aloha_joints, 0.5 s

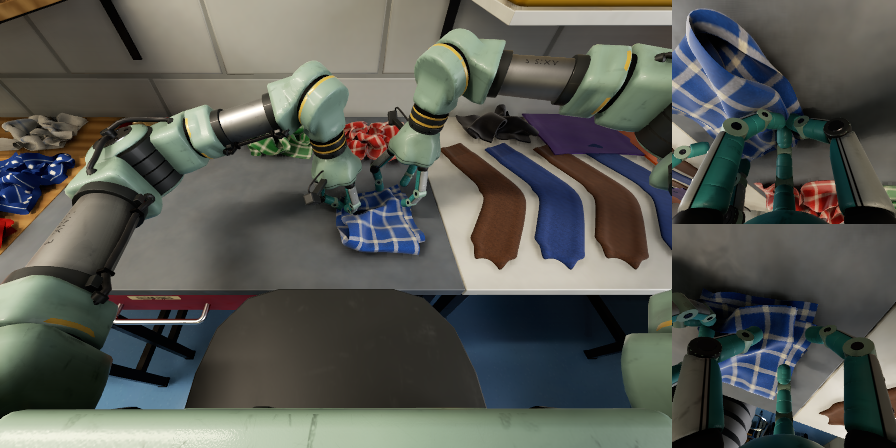R joints 104 35 -100 100 -104 95 -47, 499 -134 825, -1 13 -99, -14 -98 -12, 56, tips 0 -36 146, 31 18 147, -31 18 147. L joints 84 16 -75 99 -129 111 140, 474 -24 802, 1 -22 -98, -7 97 -22, 2, tips 0 10 144, 8 -2 142, -7 -3 142. Torso joints 178. Base. Head 0 52. Camera 102 -1 1207, 62 0 -79, 0 -100 0
[1.462, 0.285, -1.317, 1.734, -2.255, 1.935, 2.440, 0.01, 0.000, 0.010, 0.144, 0.008, -0.002, 0.142, -0.007, -0.003, 0.142, 1.823, 0.606, -1.754, 1.752, -1.814, 1.660, -0.822, 0.39, 0.000, -0.036, 0.146, 0.031, 0.018, 0.147, -0.031, 0.018, 0.147, 0.178, 0.000, 0.000, 0.000, -0.002, 0.899]

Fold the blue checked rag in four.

[1.536, 0.212, -1.411, 1.667, -2.266, 2.013, 2.420, 0.13, 0.000, -0.010, 0.130, -0.017, 0.010, 0.122, 0.017, 0.010, 0.122, 1.833, 0.737, -1.681, 1.874, -1.811, 1.613, -0.651, 0.33, 0.000, -0.031, 0.146, 0.024, 0.015, 0.145, -0.024, 0.014, 0.145, 0.178, 0.000, 0.000, 0.000, -0.001, 0.898]
